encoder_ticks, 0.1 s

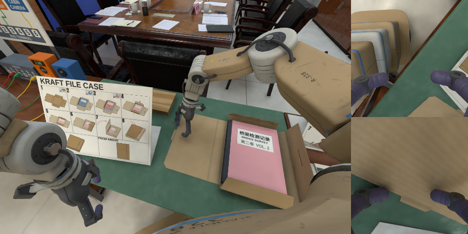R joints 92 22 -125 67 -47 28 -33, 459 -210 6, -8 28 -96, -99 6 10, 51, tips 0 -33 132, 0 34 134. L joints 114 10 -100 129 -70 14 29, 259 104 159, -1 -2 -100, 100 -1 -1, 52, tips 0 34 133, 0 -34 133. Torso joints 495. Base. Head -23 49. Camera 95 -31 562, 61 -26 -75, -39 -92 0
3099,2294,622,2811,1512,2363,1677,51,0,-33,132,0,34,134,3348,2164,916,3517,1248,2204,2379,52,0,34,133,0,-34,133,495,0,0,2048,1786,2601

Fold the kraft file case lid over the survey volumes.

3096,2286,621,2799,1511,2370,1678,48,0,-32,132,0,34,134,3348,2164,916,3517,1248,2204,2379,52,0,35,133,0,-34,133,495,0,0,2048,1787,2601
